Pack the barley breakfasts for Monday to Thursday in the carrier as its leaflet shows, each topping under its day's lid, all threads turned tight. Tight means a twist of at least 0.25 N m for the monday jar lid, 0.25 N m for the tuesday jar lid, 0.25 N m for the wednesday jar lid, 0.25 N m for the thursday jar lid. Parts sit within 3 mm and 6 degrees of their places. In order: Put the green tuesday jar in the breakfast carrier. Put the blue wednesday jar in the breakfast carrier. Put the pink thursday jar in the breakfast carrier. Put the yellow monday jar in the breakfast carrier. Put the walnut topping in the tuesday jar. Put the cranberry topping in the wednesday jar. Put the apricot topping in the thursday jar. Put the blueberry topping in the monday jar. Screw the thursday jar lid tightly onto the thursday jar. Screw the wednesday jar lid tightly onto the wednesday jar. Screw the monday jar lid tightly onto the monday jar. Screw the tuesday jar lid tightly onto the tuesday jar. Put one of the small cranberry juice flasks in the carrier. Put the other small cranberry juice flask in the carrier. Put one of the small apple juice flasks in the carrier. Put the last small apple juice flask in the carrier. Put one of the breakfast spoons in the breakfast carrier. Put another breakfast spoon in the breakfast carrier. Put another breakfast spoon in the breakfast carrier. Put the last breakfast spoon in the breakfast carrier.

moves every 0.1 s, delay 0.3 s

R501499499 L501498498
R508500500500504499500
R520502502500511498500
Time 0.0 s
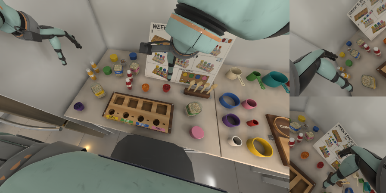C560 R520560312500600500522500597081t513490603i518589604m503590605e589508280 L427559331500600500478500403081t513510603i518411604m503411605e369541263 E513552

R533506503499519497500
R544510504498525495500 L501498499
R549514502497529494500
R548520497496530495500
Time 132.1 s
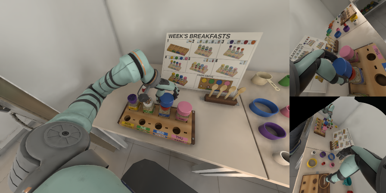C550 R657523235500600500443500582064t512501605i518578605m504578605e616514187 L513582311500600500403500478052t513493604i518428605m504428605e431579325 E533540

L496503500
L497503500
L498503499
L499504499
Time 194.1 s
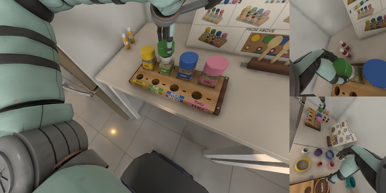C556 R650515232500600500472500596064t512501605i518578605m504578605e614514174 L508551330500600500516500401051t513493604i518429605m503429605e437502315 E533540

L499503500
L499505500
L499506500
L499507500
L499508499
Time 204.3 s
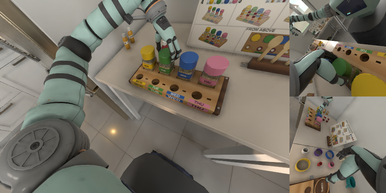C556 R650514232500600500472500596064t512501605i518578605m504578605e614514174 L508560329499600499439500579056t512495604i518426605m503426605e431537324 E533540

hold
L499498499500499499500
L499498499500491500500
L499499499500482500500
L499499499500474500500e481496495
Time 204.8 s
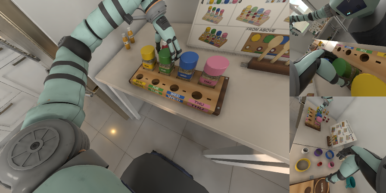C556 R650514232500600500472500596064t512501605i518578605m504578605e614514174 L508560330499600499439500579064t513499604i518423605m503422605e431537324 E533540

L498498500500466500500
L499498500501456500500
L499499499501449500500
L499499499500447499500
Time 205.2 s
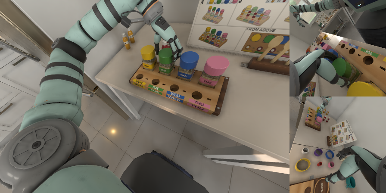C556 R650514232500600500472500596064t512501605i518578605m504578605e614514174 L508560329499600499425500566064t513499604i518422605m504423605e425535323 E533540

L499498499500446499500
L499498499500446499500
L500498500501446499500
L500498500501446499500
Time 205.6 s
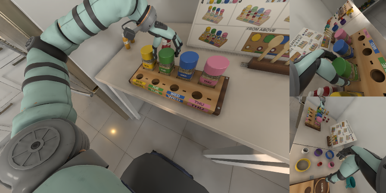C556 R650514232500600500472500596064t512501605i518578605m504578605e614514174 L508560330499600499400499491064t513499604i518422605m504423605e414529318 E533540

L500498500501449500500
L499497500501460500500
L499497500501472500500
L499498500501484501500
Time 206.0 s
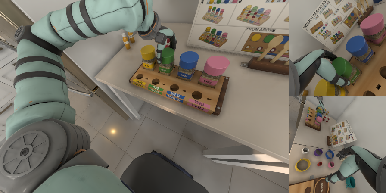C556 R650514232500600500472500596064t512501605i518578605m504578605e614514174 L508560330501600499439499421064t513499604i518422605m504423605e419523318 E533540

L499498499501492501500
L498499499
hold
hold
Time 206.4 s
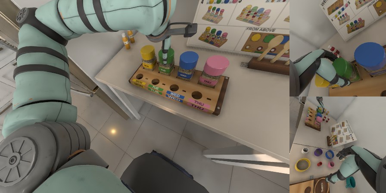C556 R650514232500600500472500596064t512501605i518578605m504578605e614514174 L508560330501600500480500402064t513499604i518422605m504423605e428517320 E533540

hold
Lt500494500i500505500m500506500
Lt500488500i500511500m500511500
Lt500488500i500512500m500512500
Lt499500500i500504500
Lt500494500m500500499
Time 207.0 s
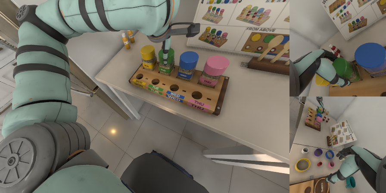C556 R650514232500600500472500596064t512501605i518578605m504578605e614514174 L508560330501600500483500402062t513498604i518423605m504424605e429516320 E533540

Lt500486499i500506499m500501499
Lt501480498i499509499m500503499
Lt501483499m500505500
L499498500500504500500t501482498i499512499m500507499
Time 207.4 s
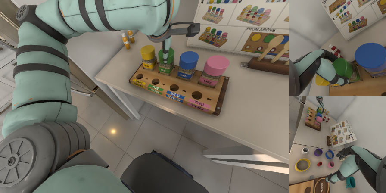C556 R650514232500600500472500596064t512501605i518578605m504578605e614514174 L508560330501600500483500402053t513495605i518429605m503430605e429516320 E533540

L499498500500513500500
L499498500500523500500t500482498
L498498500500530500500
L498499499500537500500
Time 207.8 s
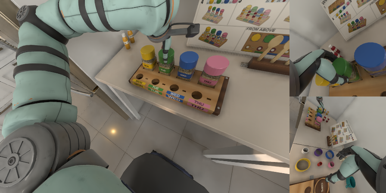C556 R650514232500600500472500596064t512501605i518578605m504578605e614514174 L508560330501600500480500402052t513493605i517428605m503429605e429517320 E533540

L499499499500543499500
L498499499499546499500
L498498499500547500500
L499498499500542499500
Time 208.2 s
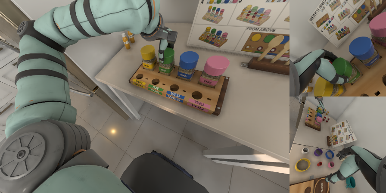C556 R650514232500600500472500596064t512501605i518578605m504578605e614514174 L508560329500600500440500420051t513493605i517428605m503429605e419523319 E533540

L499499499499533499500
L499498499499528500500
L499498499500526500500e511506506
L499498499500526500500t496483498
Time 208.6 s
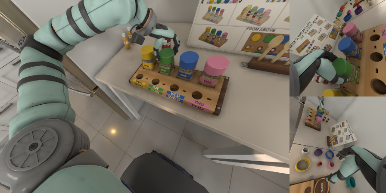C556 R650514232500600500472500596064t512501605i518578605m504578605e614514174 L508560329500600500403500476051t513493605i517428605m503429605e413529317 E533540

L498498498500527500500
L498499498500523500500t490483498i502512500m502506500
L499499499500515500500
L498499498500508500500t488483497
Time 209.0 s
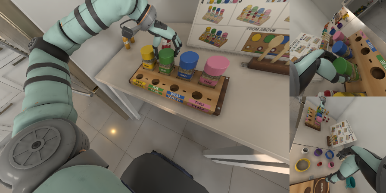C556 R650514232500600500472500596064t512501605i518578605m504578605e614514174 L508560329500600499401500517051t519492605i516428605m502430605e416531319 E533540

hold
Lt487483497m503506499
L499499500
hold
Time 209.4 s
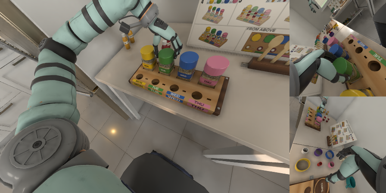C556 R650514232500600500472500596064t512501605i518578605m504578605e614514174 L508560329500600499408501539050t519492605i517428605m502430605e419534321 E533540

Lt494492500i501506500m501504500
Lt500499500i499500500m499500500
Lt500501500i500499500m499499500
Lt500501500i500498500m500498500
Lt499502500i500498500m500498500
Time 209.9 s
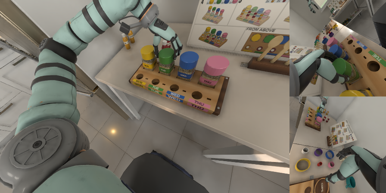C556 R650514232500600500472500596064t512501605i518578605m504578605e614514174 L508560329500600499408500539051t517492605i517428606m503428606e420534321 E533540

Lt499502500i500497500m500497500
Lt498506500i500495500m500496500
Lt497505500i500497500
Lt497503500m501498500
Lt497501500
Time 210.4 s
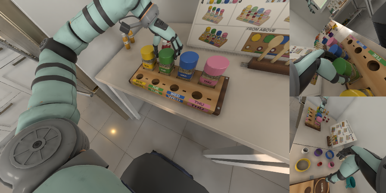C556 R650514232500600500472500596064t512501605i518578605m504578605e614514174 L508560329500600499408500540057t517495605i517425606m502426606e420534321 E533540

L499491499
L499477500500499500500t499500500i501500500
L501470512500492500500
L506472533501482500500
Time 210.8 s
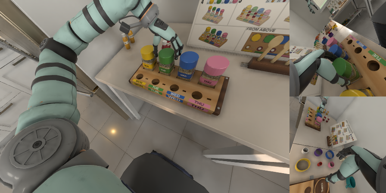C556 R650514232500600500472500596064t512501605i518578605m504578605e614514174 L508560329500600499408500540064t514499605i517422606m503423606e420534321 E533540

L508479549501475500500
L507489556500472500500
L502503551501474500500
L495518537502477499500
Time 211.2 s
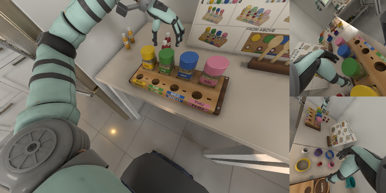C556 R650514232500600500472500596064t512501605i518578605m504578605e614514174 L509549337500600499404500527064t513499605i518422606m503423606e423529322 E533540

L493523522502482499500
L495519510501488500500
L497513503501493500500
L499507500501496500500
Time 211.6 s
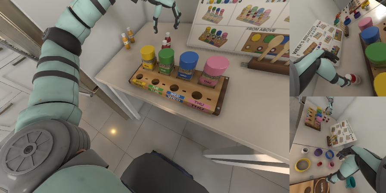C556 R650514232500600500472500596064t512501605i518578605m504578605e614514174 L511551358500600499401500489064t513499605i518422606m503423606e427529322 E533540

L499503499
hold
L499499500
hold
